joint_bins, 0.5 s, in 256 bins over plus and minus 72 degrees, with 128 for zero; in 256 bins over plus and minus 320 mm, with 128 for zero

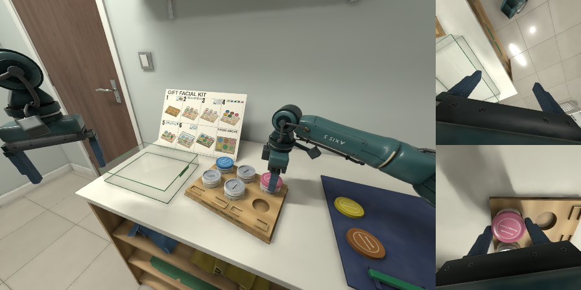R joints 88 38 -79 92 -92 99 164, 498 -172 58, 2 0 -100, -94 33 -2, 68. L joints 143 65 -125 105 -67 99 -115, 398 350 174, 0 0 -100, -50 87 0, 110. Torso joints 245. Base. Camera 119 1 399, 87 1 -49, 1 -100 0

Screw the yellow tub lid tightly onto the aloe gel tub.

129 128 129 128 129 129 128 193 128 128 128 128 128 128 128 255 128 128 128 128
